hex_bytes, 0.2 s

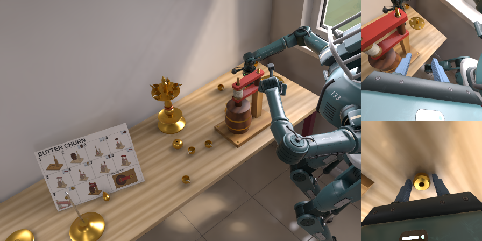R 249 1345 1602, 0 100 0, -16 0 99, 53. L 298 1031 1203, 24 70 68, 94 2 -35, 52. Base. Camera 2141, -8 70 71, 99 11 0

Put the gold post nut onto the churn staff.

800800800800800800D74800800800800800800863800800800
